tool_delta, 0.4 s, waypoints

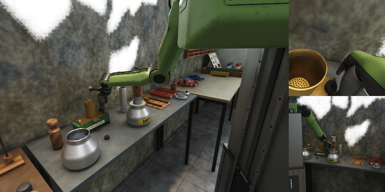R -266 376 835, -6 100 -2, -42 -1 91, 33, tips 15 14 125, 15 80 125, 6 43 74, -10 40 66. Base. Camera 480, -1 34 94, 100 2 0

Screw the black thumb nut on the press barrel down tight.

R519510501501501499490t500500500i500500500m500500500r500500499
